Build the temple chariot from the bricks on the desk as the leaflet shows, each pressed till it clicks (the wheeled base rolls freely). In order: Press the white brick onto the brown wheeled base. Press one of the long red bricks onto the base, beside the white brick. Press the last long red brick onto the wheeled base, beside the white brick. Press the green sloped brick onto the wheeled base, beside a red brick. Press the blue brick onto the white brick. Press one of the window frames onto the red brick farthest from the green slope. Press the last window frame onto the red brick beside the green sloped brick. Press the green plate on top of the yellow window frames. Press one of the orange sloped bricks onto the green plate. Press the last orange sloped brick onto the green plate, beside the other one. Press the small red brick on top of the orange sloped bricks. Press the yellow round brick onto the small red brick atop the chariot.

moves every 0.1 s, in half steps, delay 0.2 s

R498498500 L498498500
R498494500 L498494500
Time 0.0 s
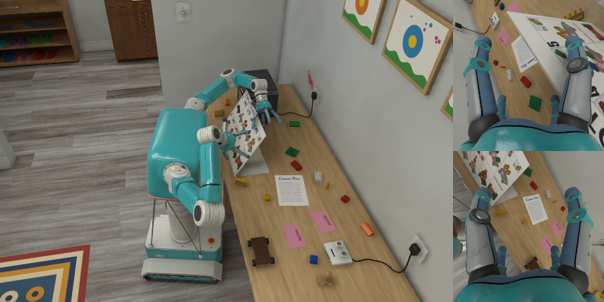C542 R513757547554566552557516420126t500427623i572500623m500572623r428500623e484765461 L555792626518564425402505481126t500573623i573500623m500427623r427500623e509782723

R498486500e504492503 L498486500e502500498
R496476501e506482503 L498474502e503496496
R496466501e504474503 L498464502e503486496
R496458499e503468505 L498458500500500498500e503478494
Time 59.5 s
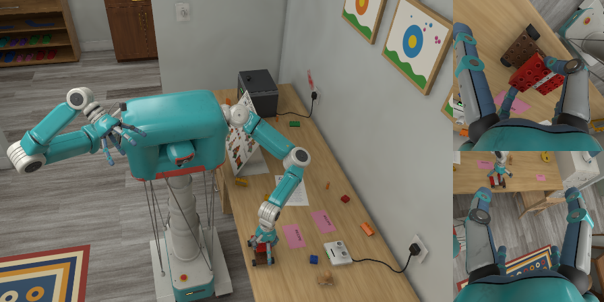C542 R419701477566566464440516422126t500427623i572500623m500572623r428500623e332712480 L541833472499600498401498485056t500538623i591500613m500468623r412500615e576771536

Lr493500494
Li505500495
hold
hold
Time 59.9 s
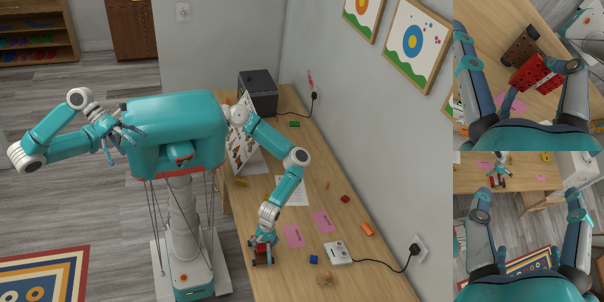C542 R419701477566566464440516422126t500427623i572500623m500572623r428500623e332712480 L541833472499600498401498485056t500538623i596500609m500468623r405500609e576771536

L496500498
L495504497
L496514500
L497524501
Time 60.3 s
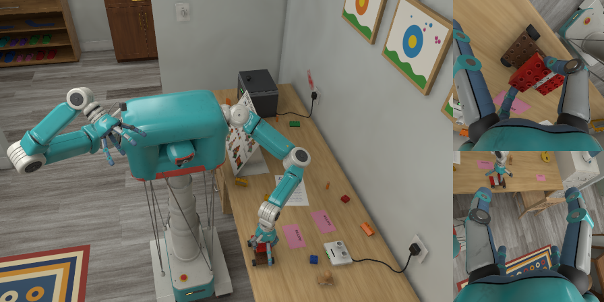C542 R419701477566566464440516422126t500427623i572500623m500572623r428500623e332712480 L540833472499600498401498485056t500538623i598500607m500468623r400500605e576771536

L498522504
L500516504
L501510503
L499506502
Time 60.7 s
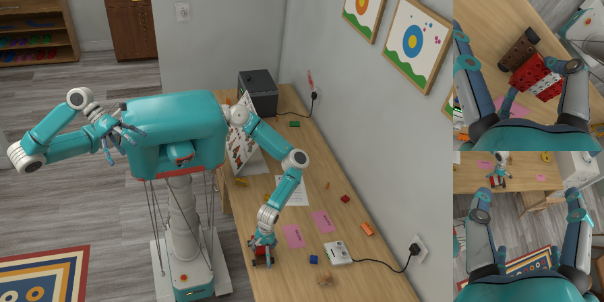C542 R419701477566566464440516422126t500427623i572500623m500572623r428500623e332712480 L540838472499600498401498485056t500538623i598500606m500468623r400500605e574773536

L499504502
L499502502
L500500500
hold
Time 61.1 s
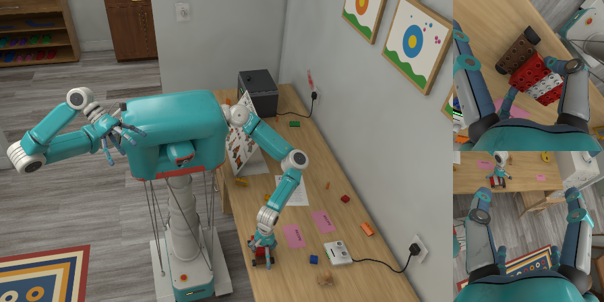C542 R419701477566566464440516422126t500427623i572500623m500572623r428500623e332712480 L540840472499600498401498485056t500538623i599500606m500468623r400500605e574774536

hold
hold
hold
L499506502
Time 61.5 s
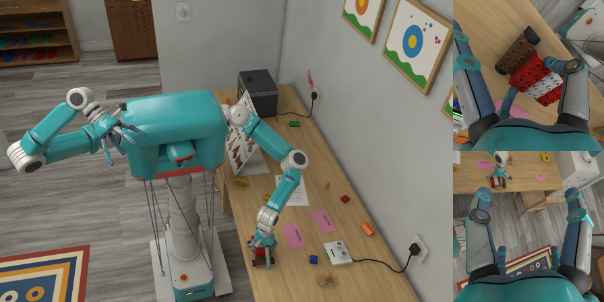C542 R419701478566566464440516422126t500427623i572500623m500572623r428500623e332712480 L540840472499600498401498485056t500538623i599500606m500468622r400500605e574774536

L499514502
L500520504
L500524504
L500526504
